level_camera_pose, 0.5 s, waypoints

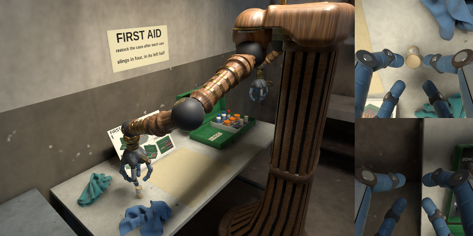R 651 700 1951, 0 100 0, -100 0 -3, 46, tips 0 -33 179, 33 0 179, 0 33 179, -32 0 179. L -240 753 999, 0 100 0, 3 0 -100, 51, tips 0 35 179, 36 0 179, 0 -36 179, -35 0 179. Base. Camera 1678, -2 40 92, 100 5 0
R663675738500600500400500497046t500500500i500500500m500500500r500500500 L440688500500600500503500400051t500500500i500500500m500500500r500500500 B500500500

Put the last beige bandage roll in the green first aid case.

L440703500
